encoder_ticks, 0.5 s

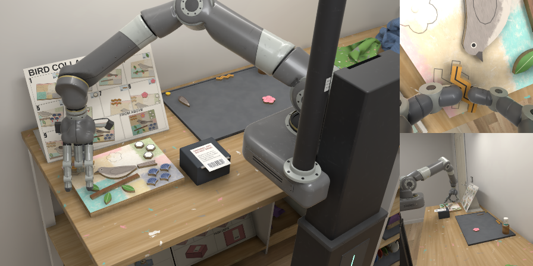R joints -21 65 39 75 -54 63 -102, 514 476 44, -8 5 -100, -86 51 10, 6, tips 0 -17 158, 30 108 169, 0 12 160, -30 108 170. Torso joints 849. Base. Camera -720 960 1136, 64 -48 -60, -58 -81 3
1806,2785,2489,2904,1432,2767,893,6,0,-17,158,30,108,169,0,12,160,-30,108,170,849,0,0,2048

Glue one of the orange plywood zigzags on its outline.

1806,2807,2497,2896,1405,2770,892,0,0,-15,157,30,110,168,0,10,159,-30,110,168,848,0,0,2048
